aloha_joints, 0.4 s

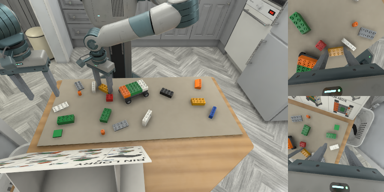R joints 104 37 -103 93 -79 84 46, 650 -221 158, 1 1 -100, 15 -99 0, 76. L joints 97 10 -110 109 -90 70 61, 492 -33 29, 0 1 -100, -59 -81 0, 62. Torso joints 568. Base. Camera 1064 92 594, -67 9 -74, 8 100 5
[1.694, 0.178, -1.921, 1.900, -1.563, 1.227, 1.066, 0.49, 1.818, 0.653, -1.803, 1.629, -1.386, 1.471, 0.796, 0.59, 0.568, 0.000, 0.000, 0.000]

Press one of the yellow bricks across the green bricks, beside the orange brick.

[1.756, 0.211, -1.870, 1.922, -1.487, 1.270, 1.002, 0.41, 1.818, 0.653, -1.803, 1.629, -1.386, 1.471, 0.797, 0.59, 0.568, 0.000, 0.000, -0.001]
